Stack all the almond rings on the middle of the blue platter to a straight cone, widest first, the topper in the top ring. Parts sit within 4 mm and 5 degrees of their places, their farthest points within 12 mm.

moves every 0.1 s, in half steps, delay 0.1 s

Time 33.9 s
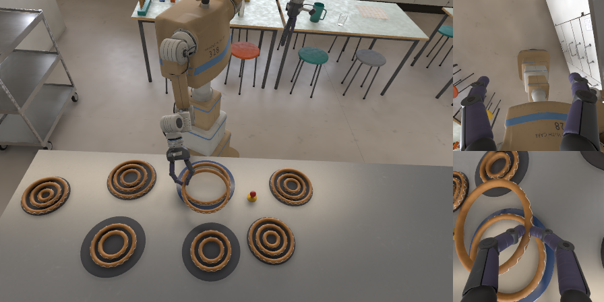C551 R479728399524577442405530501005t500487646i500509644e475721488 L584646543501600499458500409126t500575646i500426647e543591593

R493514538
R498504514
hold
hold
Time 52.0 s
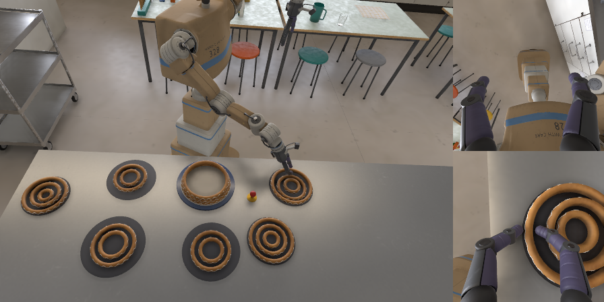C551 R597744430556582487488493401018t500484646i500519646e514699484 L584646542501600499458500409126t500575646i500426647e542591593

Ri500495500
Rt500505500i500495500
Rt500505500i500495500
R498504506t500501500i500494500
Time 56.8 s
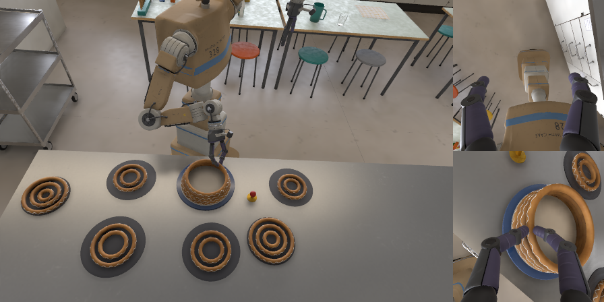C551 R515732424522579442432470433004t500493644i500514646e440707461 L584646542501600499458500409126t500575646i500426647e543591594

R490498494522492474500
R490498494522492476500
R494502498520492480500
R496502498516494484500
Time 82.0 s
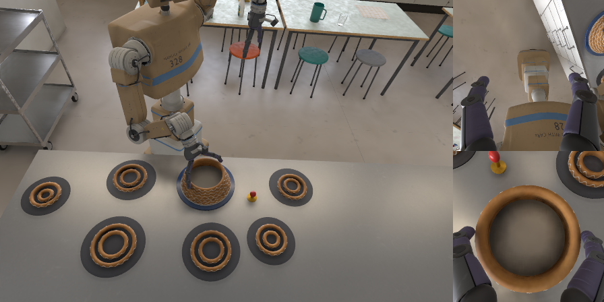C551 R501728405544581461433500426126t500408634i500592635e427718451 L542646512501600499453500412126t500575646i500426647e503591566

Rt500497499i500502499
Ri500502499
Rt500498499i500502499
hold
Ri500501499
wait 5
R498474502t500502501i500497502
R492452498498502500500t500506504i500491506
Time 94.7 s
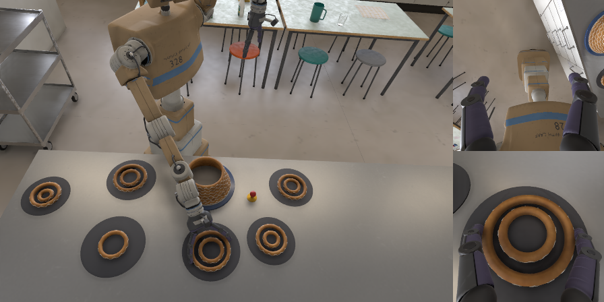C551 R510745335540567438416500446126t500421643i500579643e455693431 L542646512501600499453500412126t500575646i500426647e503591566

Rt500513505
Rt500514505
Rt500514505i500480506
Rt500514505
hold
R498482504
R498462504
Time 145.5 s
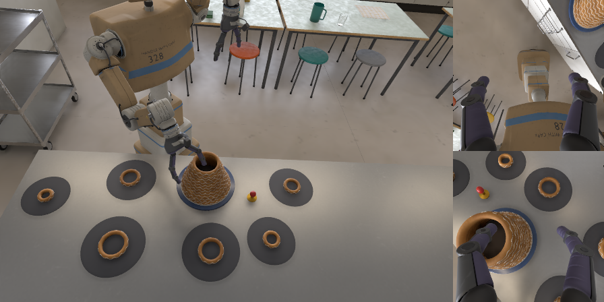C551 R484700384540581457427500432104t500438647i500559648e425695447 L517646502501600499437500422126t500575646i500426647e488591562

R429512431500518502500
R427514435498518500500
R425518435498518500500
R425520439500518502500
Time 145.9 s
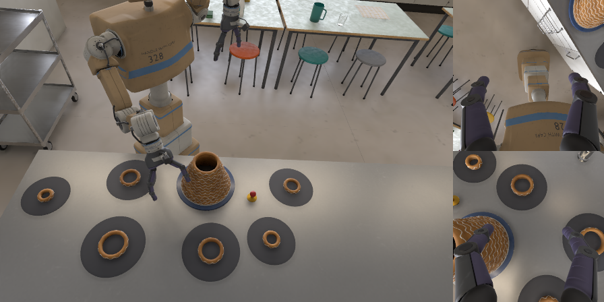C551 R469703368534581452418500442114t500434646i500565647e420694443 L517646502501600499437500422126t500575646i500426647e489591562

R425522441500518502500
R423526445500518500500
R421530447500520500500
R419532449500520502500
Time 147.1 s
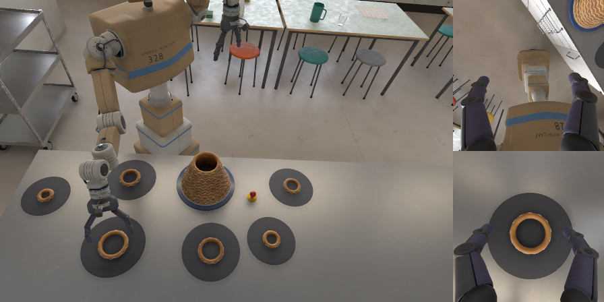C551 R423731338514582445403500476114t500434646i500565647e407694437 L517646502501600499437500422126t500575646i500426647e489591562

R498506504
hold
hold
R500512504
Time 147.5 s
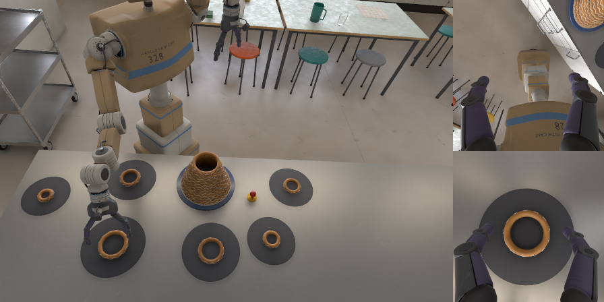C551 R422733337513582444402500478114t500434646i500565647e407695437 L517646502501600499437500422126t500575646i500426647e489591562

R502528504
R502534506
R500532506500500500500
R500528504
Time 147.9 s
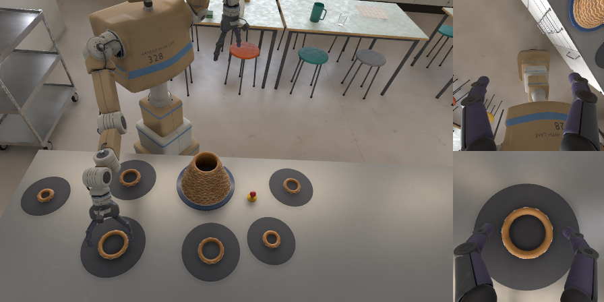C551 R422739338512582444402500478114t500434646i500565647e407696438 L517646502501600499437500422126t500575646i500426647e489591562

R500522504t500507500i500495500
R500512504t500513500i500489500
Ri500489500
Rt500508500i500490500
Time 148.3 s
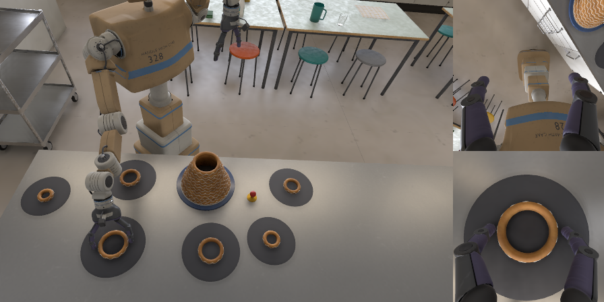C551 R422744337513582444402500478100t500442646i500559647e407696438 L517646502501600499437500422126t500575646i500426647e489591562

Rt500496501i500497501
Rt500501501i500489501
Rt500508501i500481501
Rt500513501i500480501
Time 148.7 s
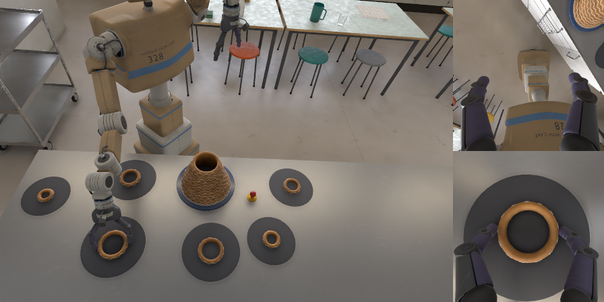C551 R422744337513582444402500478097t500441647i500555647e407696438 L517646502501600499437500422126t500575646i500426647e489591562

Rt500516501i500478500
R500494504t500516500
R498478504t500516500i500479499
R500456504
R506434510500494500500i500478499
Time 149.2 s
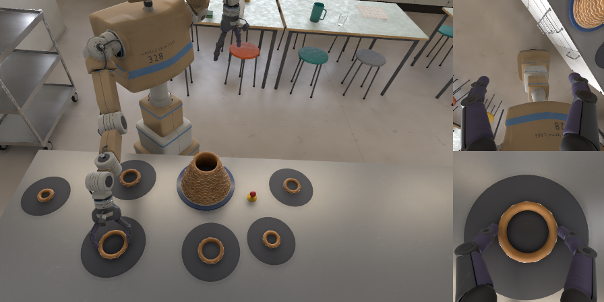C551 R422742338513582444402500478093t500444647i500554647e407696438 L517646502501600499437500422126t500575646i500426647e489591562

R516420518500488500500
R532414530500484500500
R545414545500482500500
R559424555500482500500
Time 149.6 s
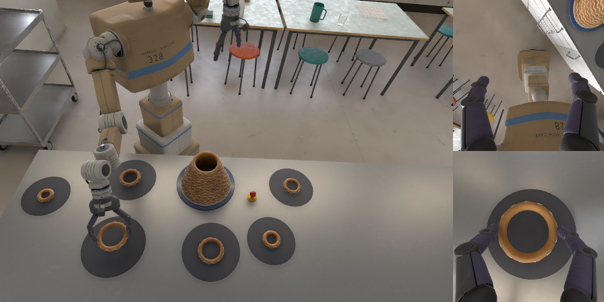C551 R427726342517582445405500470093t500444646i500554647e408696439 L517646502501600499437500422126t500575646i500426647e489591562

R567432561500482500500
R571442565502482500500
R573448567502480500500
R575454569500480498500
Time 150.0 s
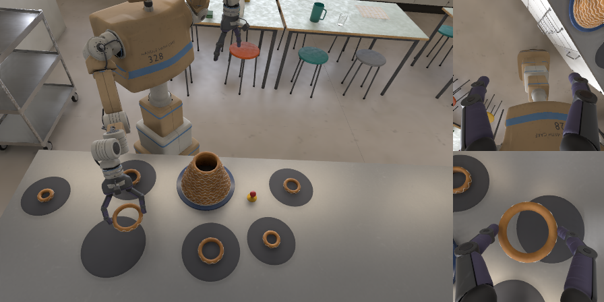C551 R441713354524582448409499457093t500444646i500554647e411698441 L517646502501600499437500422126t500575646i500426647e489591562

R577458569500482498500
R579462571500482500500
R579464573502480500500
R579468571502480500500
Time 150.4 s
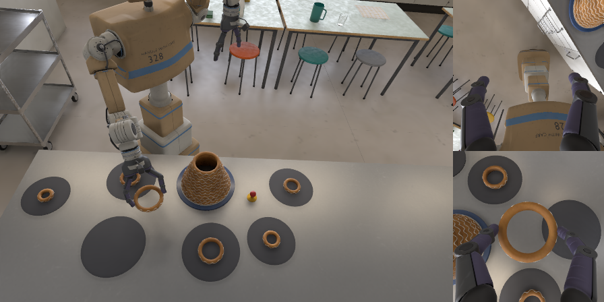C551 R458705369531582451416499446093t500444646i500554647e415698444 L517646502501600499437500422126t500575646i500426647e489591562

R581468571500480498500
R579472571500482498500
R581476575500482500500
R581478573500482500500
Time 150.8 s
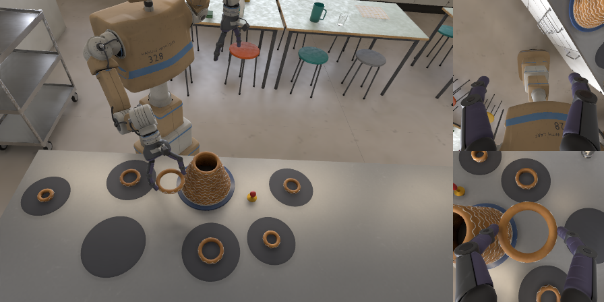C551 R475700383537582456424500435093t500444646i500554647e421697446 L517646502501600499437500422126t500575646i500426647e488591562

R581480573502480500500
R581484573502480498500
R577490571500482498500
R563502561500484500500
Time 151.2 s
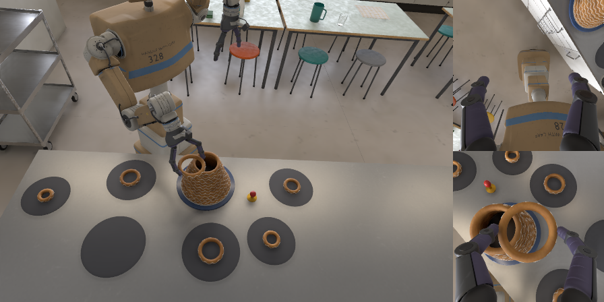C551 R492697398543582462434500425093t500444646i500554647e430694451 L517646502501600499437500422126t500575646i500426647e488591562

R547510545500488500500
R524508524
R506500510500498498500
hold
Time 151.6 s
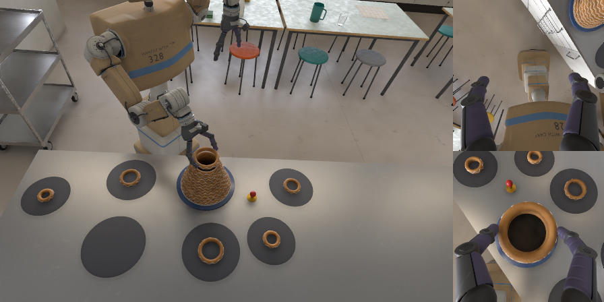C551 R501699406545582465439500421093t500444646i500554647e432695454 L517646502501600499437500422126t500575646i500426647e488591562

hold
R498514504
R500528504
R500526504498500500500
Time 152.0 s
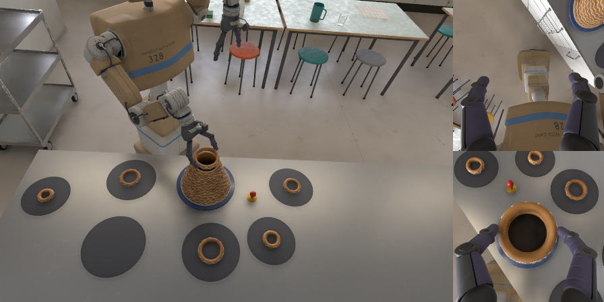C551 R501701406545582465439500421093t500444646i500554647e432697456 L517646502501600499437500422126t500575646i500426647e488591562

R500516504t500511500i500484500
R498506504t500504500i500494500
Rt500499500i500501500
Rt500497500i500503500
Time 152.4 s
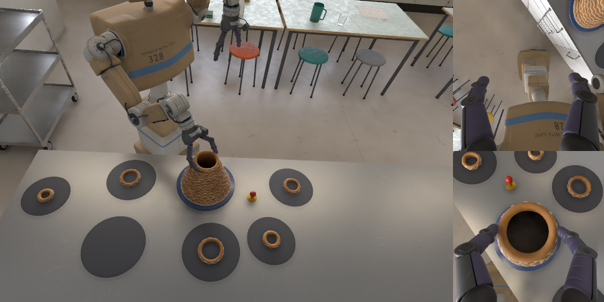C551 R501704406546582465439500421095t500443646i500555647e431698456 L517646502501600499437500422126t500575646i500426647e488591562

R500498502t500495500i500505500
Rt500493500i500508500
hold
Rt500498500i500504500
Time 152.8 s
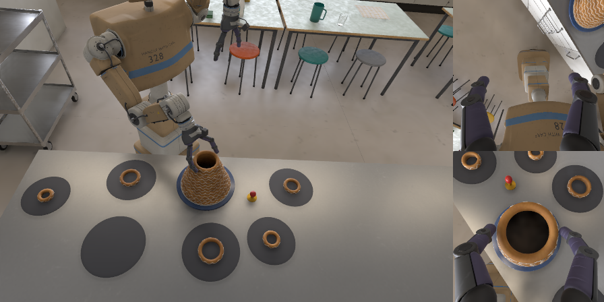C551 R501705406545582465439500421110t500436646i500562647e431698456 L517646502501600499437500422126t500575646i500426647e488591562

hold
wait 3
R498474502t500504500i500497500
R492454496500502498500t500509501i500490502
R470452476498504496500t500504501i500497501
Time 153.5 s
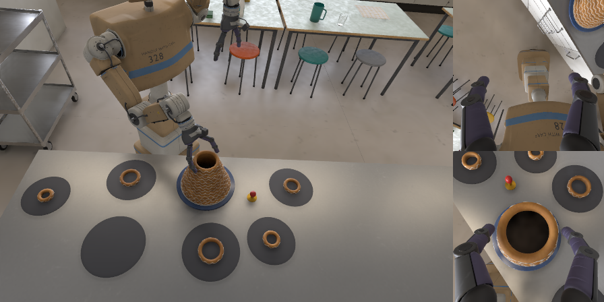C551 R501702406546582464439500421107t500438646i500562647e432696455 L517646502501600499437500422126t500575646i500426647e488591562

R447462451496508496500t500507501i500490502
R431480437496510496500t500496499i500503499
R425492429496510496500
R423504429496510496500i500506498
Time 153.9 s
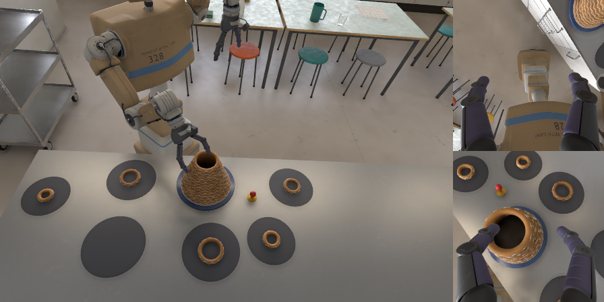C551 R489696394546579460435500424097t500442647i500556648e427696450 L517646502501600499437500422126t500575646i500426647e488591562

R425508431494510496500
R425510431494510496500
R425514431494512496500
R425518431494512496500
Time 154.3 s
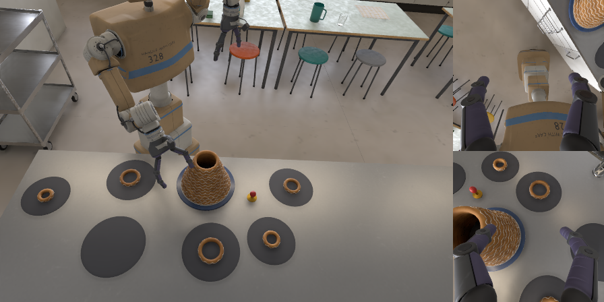C551 R473698378546576455430501429106t500439646i500561647e423698449 L517646502501600499437500422126t500575646i500426647e488591562

R425522431494512498500
R427524431494512498500
R429524433494510496500
R429528433494510496500
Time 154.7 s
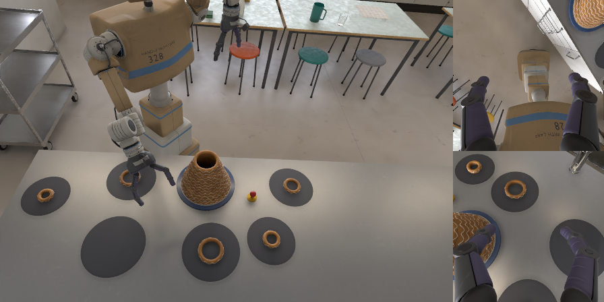C551 R458704363544573449424500435106t500439646i500561646e421698447 L517646502501600499437500422126t500575646i500426647e489591562

R429532433494512498500
R429536435494512498500e486488482
R433540437494512496500e482488480
R437548439494512496500e482488478
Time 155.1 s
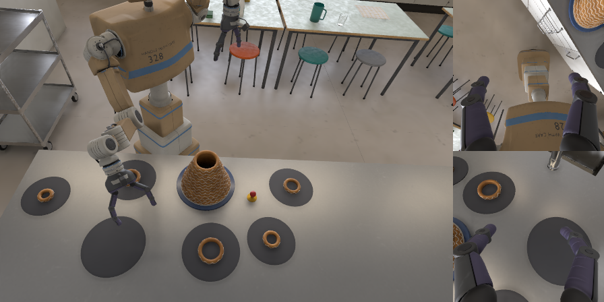C551 R442712348542571443420500441106t500439646i500561646e419695444 L517646502501600499437500422126t500575646i500426647e489591562

R443554447494510498500
R459552463494508498500
R476548480494508498500
R490526494
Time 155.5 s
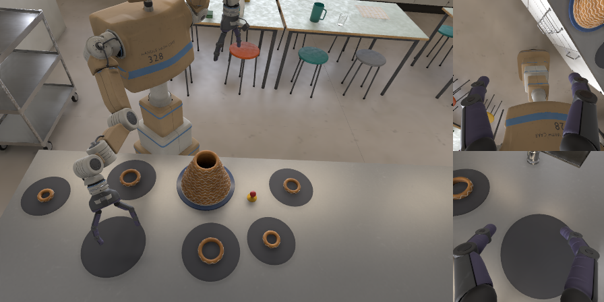C551 R432723337540567438416501446106t500439646i500561646e416694441 L517646502501600499437500422126t500575646i500426647e489591562

hold
hold
R500496504
hold
B505501507
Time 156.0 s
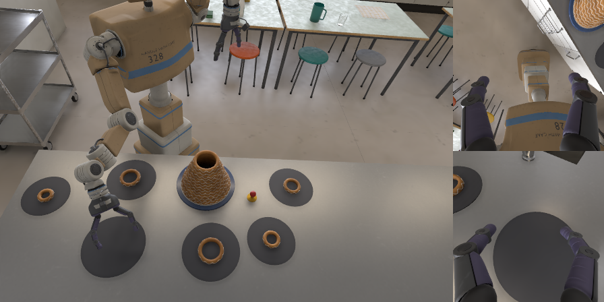C551 R431726337539567437415500447106t500439646i500561646e416695441 L517646502501600499437500422126t500575646i500426647e489591562

B514503518
B523506531
B530509540
B535510546
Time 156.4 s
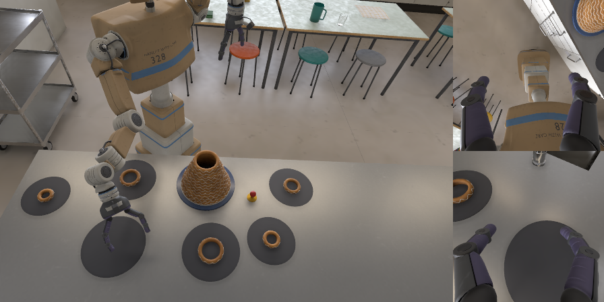C551 R451726334543567439419500442106t500439646i500561646e433695437 L526646505501600499442500418126t500575646i500426647e496592563

B537511549
B535510546
R494494504 B529508539
B522506529
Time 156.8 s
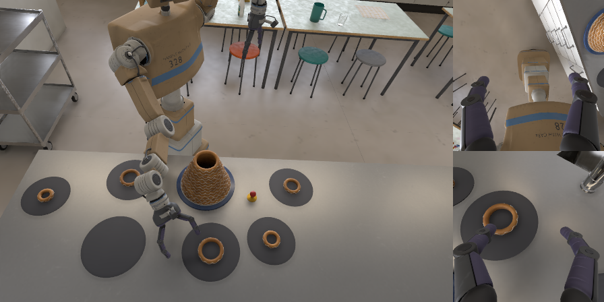C551 R495726334551567446427500431106t500439646i500561646e462695433 L546646513501600499454500411126t500575646i500426647e507591567

B512503516
hold
hold
hold
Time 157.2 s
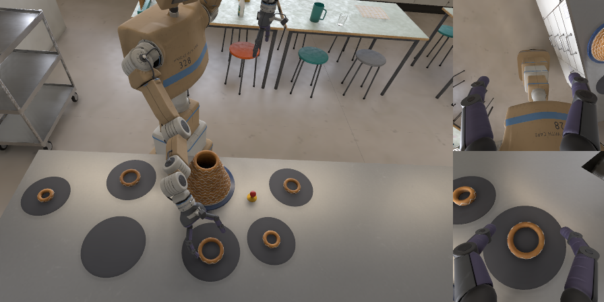C551 R508726335553567448430500428106t500439646i500561646e468695433 L551646516501600499458500409126t500575646i500426647e509591568

hold
hold
R506514504 L500498504
R508532504
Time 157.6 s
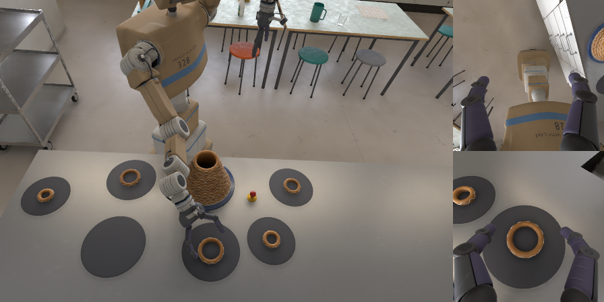C551 R508726335553567448430500428106t500439646i500561646e468695433 L552646516501600499458500409126t500575646i500426647e510591568

R506544506
R504546506
R504546504
R502540504
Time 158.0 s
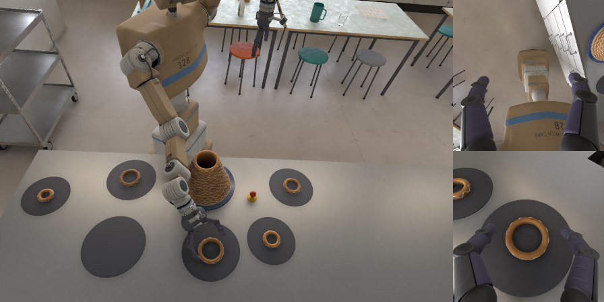C551 R510736335553567448430500428106t500439646i500561646e467696433 L551646516501600499458500409126t500575646i500426647e509591568

R498534504
R498526504t500508500i500494500
R498514504t500514500i500487500
R498504504
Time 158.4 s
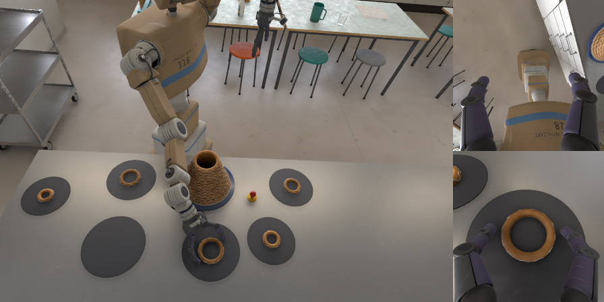C551 R510744335553567448430500428100t500442646i500559646e465697433 L551646516501600499458500409126t500575646i500426647e509591568

Ri500495500
Rt500495501i500496501
Rt500500501i500487501
Rt500507501i500478500
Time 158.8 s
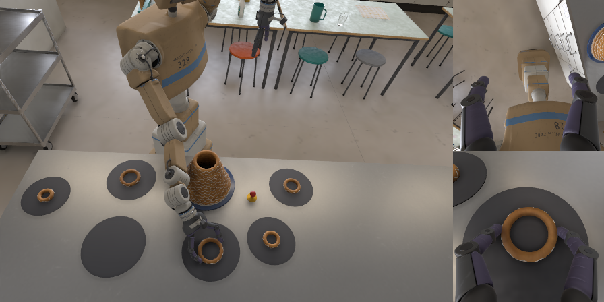C551 R510744335553567448430500428090t500447646i500553646e465697433 L551646516501600499458500409126t500575646i500426647e509591567

Rt500511500i500478499
Rt500516499i500478498
R500494504t500517499i500478498
R500478504
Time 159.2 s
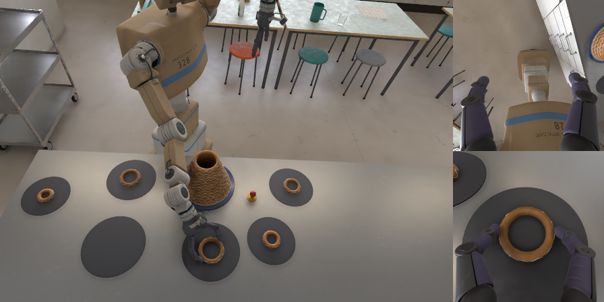C551 R510744335553567448430500428084t500447646i500548647e465697433 L551646516501600499458500409126t500575646i500426647e510591567

R500460504
R498440506500506500500
R494426508500510502500
R486414516500514502500
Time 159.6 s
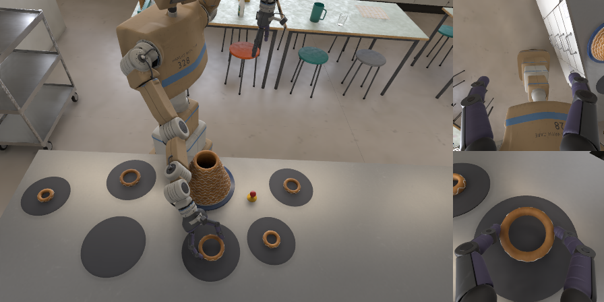C551 R509734336551567446428500431084t500448646i500548647e468697435 L551646516501600499458500409126t500575646i500426647e509591568

R478406522500516500500
R470404530500518500500
R465408535500518500500
R459414541500518500500
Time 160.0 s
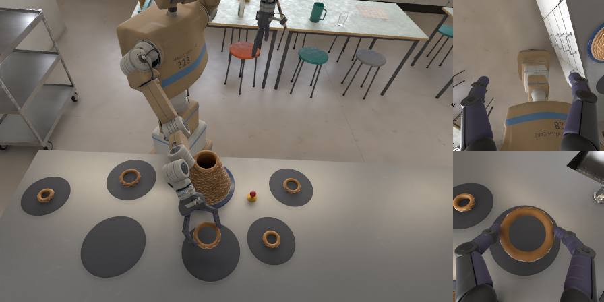C551 R503715341544567440420499441084t500448646i500548647e467700438 L551646516501600499458500409126t500575646i500426647e509591567

R453418545500518500500
R447424549500518500500
R445434551500516500500
R451452547502514500500
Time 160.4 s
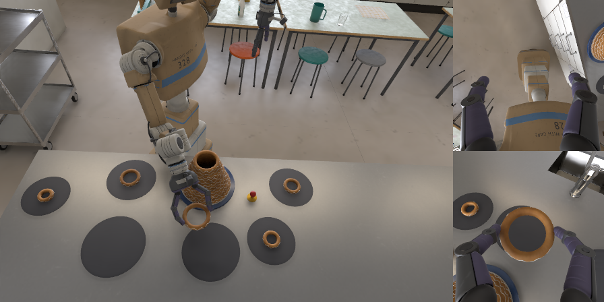C551 R493699351536566434413499451084t500448646i500548647e450705431 L551646516501600499458500409126t500575646i500426647e509591567

R461470537502510500500
R478486522500506500500
hold
R496496504
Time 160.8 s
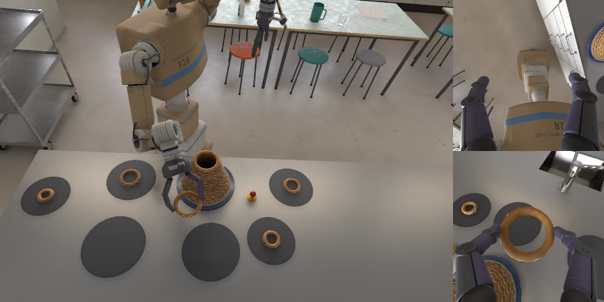C551 R488696355533567433410500456084t500448646i500548647e440704428 L551646516501600499458500409126t500575646i500426647e510591567

hold
hold
B502504497
B506511493
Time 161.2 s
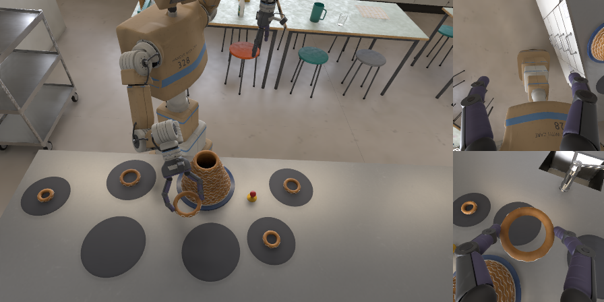C551 R487696355533567433410500456084t500448646i500548647e440704428 L551645516501600499457500409126t500575646i500426647e510591568

B511519487
B515526481
L502500506 B519534476
B523540471
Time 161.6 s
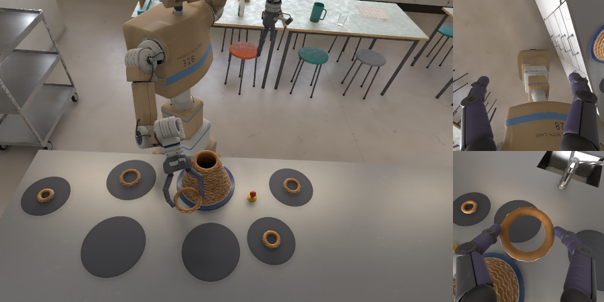C551 R488696361529567431408500461084t500448646i500548647e444704436 L560646518501600499453500412126t500575646i500426647e522591572

B526545467
B529550463
R500496502 B532555460
B534558458
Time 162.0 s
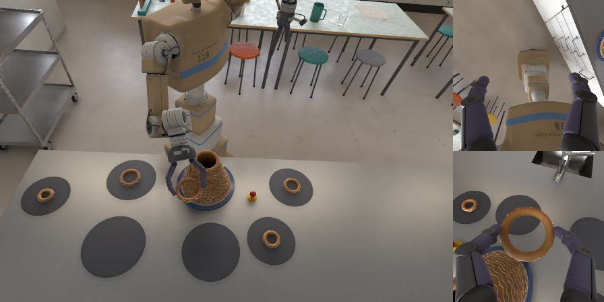C551 R488696372522567429404500471084t500448646i500548647e453704450 L577646520501600499444500417126t500575646i500426647e544591578

B536561456
B537562455
B537563454
B536560456
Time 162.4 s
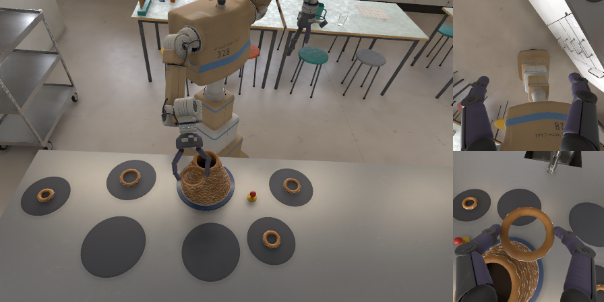C551 R492696385512567426401500484084t500448646i500548647e467704468 L599646521500600499433500425126t500575646i500426647e574591582

B535559457
B534558458
B531554461
B528548465
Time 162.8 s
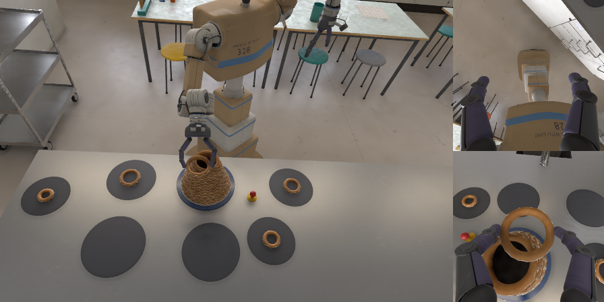C551 R496696397503567426400500496084t500448646i500548647e481704482 L618646518500600499425500434126t500575646i500426647e601591582

B526544468
B522538473
B518531477
B513523483
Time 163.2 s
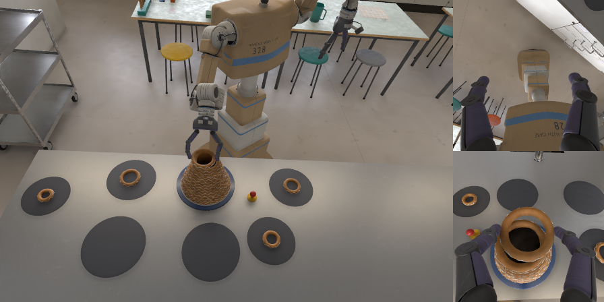C551 R499696405496567426400500504084t500448646i500548647e492704491 L632646515500600499419500441126t500575646i500426647e619591580

B509516488
B504509494
hold
hold
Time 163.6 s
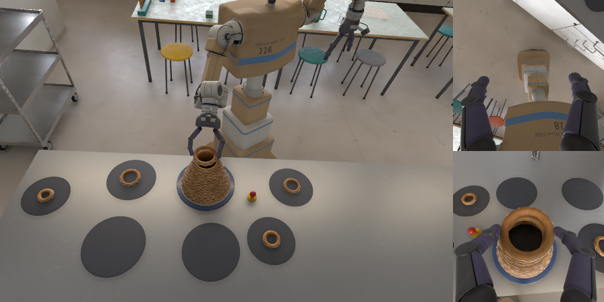C551 R500696407495567426400500507084t500448646i500548647e494704493 L635646514500600499418500443126t500575646i500426647e624591580

hold
hold
hold
hold
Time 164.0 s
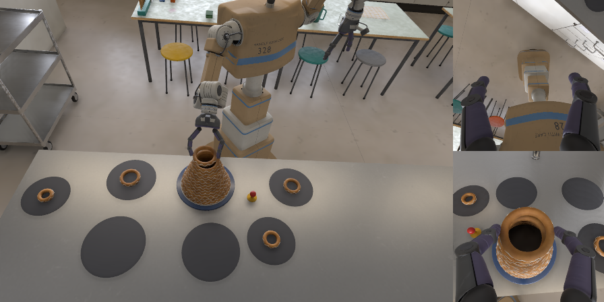C551 R500696407495567426400500507084t500448646i500548647e494704493 L635646514500600499418500443126t500575646i500426647e624591580

hold
R502498504
R508512502
R512524502
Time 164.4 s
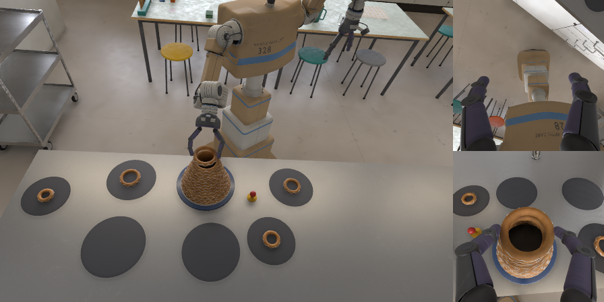C551 R500697407495567426400500507084t500448646i500548647e495705494 L634646514500600499418500443126t500575646i500426647e624591580

R510524502
R504516504t500511500i500483499
R500506504t500504500i500494500
Rt500499500i500501500
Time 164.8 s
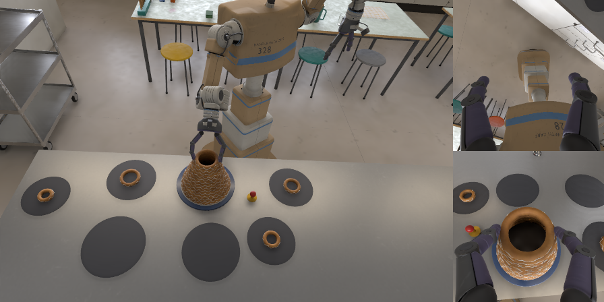C551 R501702407495567426400500507084t500447646i500548647e497707496 L635646514500600499418500443126t500575646i500426647e624591580

Rt500497500i500503500
Rt500495500i500505500
Rt500492500i500509500
Rt500495500
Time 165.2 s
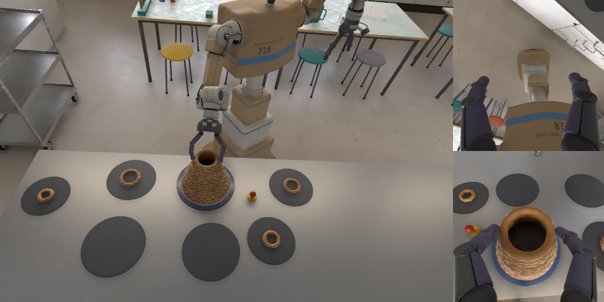C551 R501702406495567426400500507095t500442646i500554647e497707496 L635646514500600499418500443126t500575646i500426647e624591580

Rt500498500i500505500
Rt500501500
hold
Rt500501500
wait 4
R502496504
R504494504
